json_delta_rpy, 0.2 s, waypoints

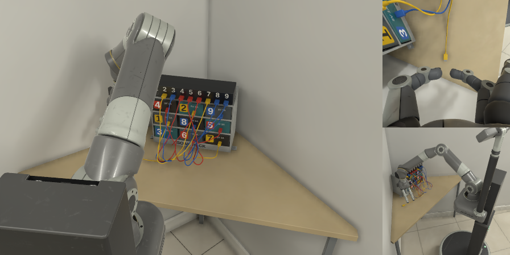R 678 150 143, 0 4 -100, -91 41 1, 15, tips 0 -21 158, 30 125 157, 0 18 160, -30 125 156. Base. Camera -419 -239 955, 80 10 -59, 12 -99 -1

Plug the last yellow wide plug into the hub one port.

{"arm": {"position": {"x": 0.1, "y": 0.1, "z": -45.2}, "rotation": {"roll": 0.2, "pitch": 0.0, "yaw": 0.1}, "thumb": {"thumb_x": 0.0, "thumb_y": 0.0, "thumb_z": -0.2}, "index": {"index_x": 0.0, "index_y": 0.5, "index_z": -0.8}, "middle": {"middle_x": 0.0, "middle_y": -0.1, "middle_z": 0.1}}, "base": {"forward": 0.3, "left": 0.0, "turn_left": 0.0}}
